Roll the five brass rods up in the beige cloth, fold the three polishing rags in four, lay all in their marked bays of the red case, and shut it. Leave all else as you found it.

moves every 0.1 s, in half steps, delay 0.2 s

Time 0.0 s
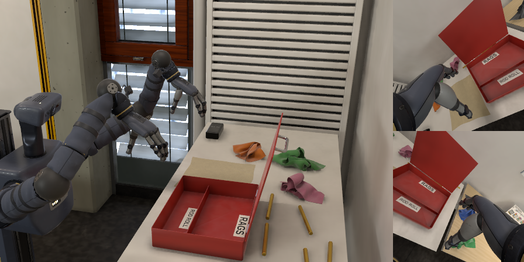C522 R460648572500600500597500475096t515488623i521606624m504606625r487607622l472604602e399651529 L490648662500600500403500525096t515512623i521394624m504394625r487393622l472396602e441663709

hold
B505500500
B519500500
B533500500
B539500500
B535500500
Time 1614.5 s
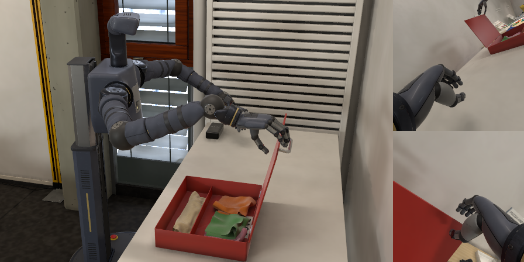C522 R557639563551585486582447478050t515515624i521579625m504579625r487580622l472581610e440641589 L554709774522581445454558567019t515470624i521437626m504437625r487436622l472434609e470652850

R495522503
R496512500
hold
hold
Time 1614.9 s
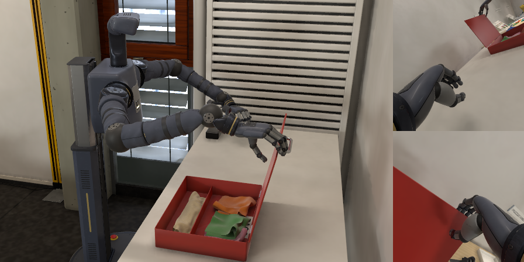C522 R556646563551585486582447478050t515515624i521579625m504579625r487580622l472581610e437643588 L554709774522581445454558567019t515470624i521437626m504437625r487436622l472434609e470652850

hold
R498498501t500509500i500492500m500492500r500491500l500493500
R495498503t500513500i500488500m500488500r500488500l500489500
R490498503t500512500i500488500m500488500r500488500
R486498503t500505499i500498500m500499500r500495500l501501500
R483500503502500499500t501507498i500497499m500499499r500497500l501500500
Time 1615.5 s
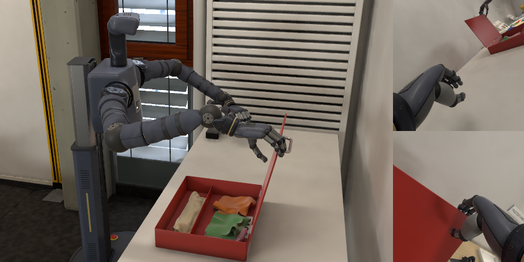C522 R555646564551585486582447478037t515521624i521573625m504573625r487573622l472577610e436643588 L554709774522581445454558567019t515470624i521437626m504437625r487436622l472434609e470652850

R481500504t501508498i500496499m500498499
R481498504499500498500t501508498i500494499l500501500
R480496505t500506499r500496500
R477496508t500505499i500496499m500498500l500501500
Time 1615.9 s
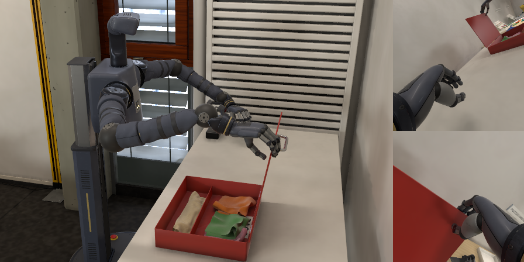C522 R552645565552584487582446478022t516531623i521567625m504568625r487567622l473575610e432642587 L554709774522581445454558567019t515470624i521437626m504437625r487436622l472434609e470652850

R474498508502500499500t500505499i500496499m500498500r500496500l500501500
R472498507501500497500t500505499i500496499m500497500
R469498506t500506499i500496500r500498500
R464498509499500498500t499489503i500505502m500501501r500503500l500491499
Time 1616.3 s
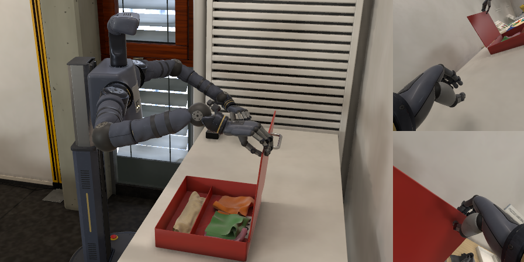C522 R547645566553584486581445478011t516538622i521562624m504565624r487563622l472576610e426641586 L554709774522581445454558567019t515470624i521437626m504437625r487436622l472434609e470652849

R459500512t499486503i500506502
R451502514499500498500t499485504i500506502
R443504514500500496500t500495501i500501500e435488503
R443508514
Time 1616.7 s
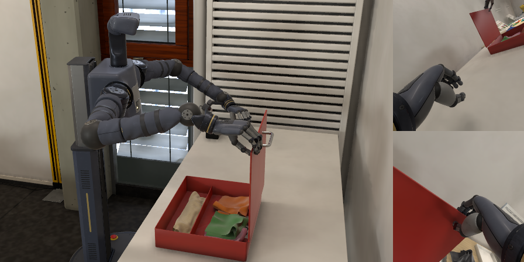C522 R539644568554583485580444478017t515532623i521564625m504564625r487564622l472570609e417639586 L554709774522581445454558567019t515470624i521437626m504437625r487436622l472434609e470652849

R446508515501498497500t500502499
R446512515t500503499
R448514514499500498500
R449516515t500503500
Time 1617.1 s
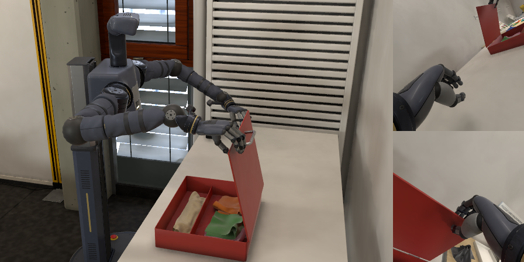C522 R527646571556581485579442479024t515526625i521565625m504565625r487565622l472568609e402636588 L554709774522581445454558567019t515470624i521437626m504437625r487436622l472434609e470652850

R449518515501500497500
R450520513500500496500t500503500
R451522512t500504499
R452526513499498498500e453504522
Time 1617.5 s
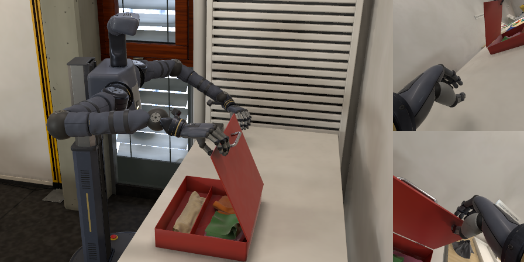C522 R515649574558580485577440479023t515527625i521565625m504565625r487565622l472568609e389633592 L554709774522581445454558567019t515470624i521437626m504437625r487436622l472434609e470652850

R452528513
R454528512501500497500
R456530511501500497500t501504499
R459532512499500498500
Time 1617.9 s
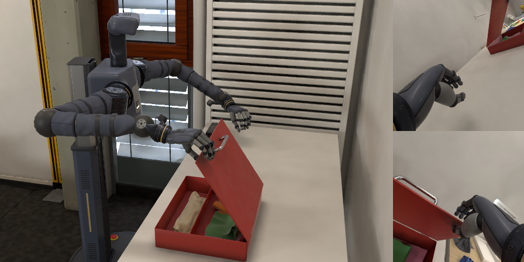C522 R505655577559579484576438480023t515528624i521565625m504565625r487565622l472568609e378633597 L554709774522581445454558567019t515470624i521437626m504437625r487436622l472434609e470652850

R459536512499500498500
R460538511500500496500
R460538511
R462538510499500498500
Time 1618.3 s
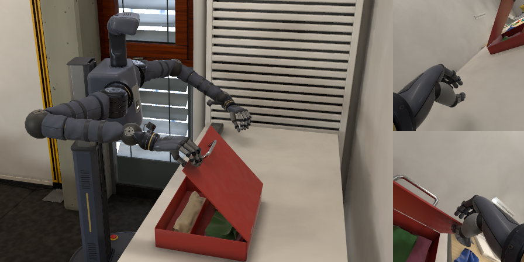C522 R495662580561577484575437480022t515528624i521565625m504565625r487565622l472568609e368637603 L554709774522581445454558567019t515470624i521437626m504437625r487436622l472434609e470652850

R465540511499500498500
R467542510499500498500
R468544509499498498500t500505499
R470546508501498497500
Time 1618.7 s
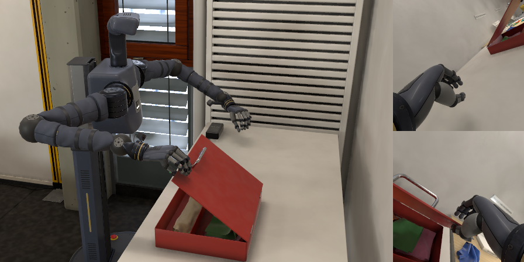C522 R487671582563576483573435480023t515528624i521565625m504565625r487565622l472568609e361644610 L554709774522581445454558567019t515470624i521437626m504437625r487436622l472434609e470652850

R471548510501500497500
R473548509499500498500
R474548508499500498500
R478544506499500498500
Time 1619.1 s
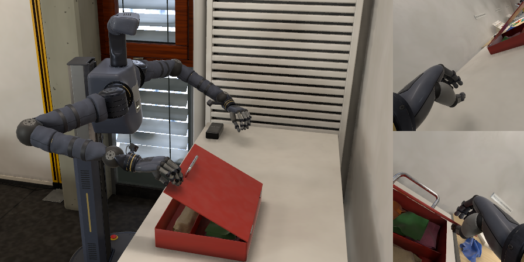C522 R480682584565574483572433481022t515528624i521565625m504565625r487565622l472568609e356650616 L554709774522581445454558567019t515470624i521437626m504437625r487436622l472434609e470652850

R482540505
R484538504500500500500t500504500
R488534502501500497500
R492526502
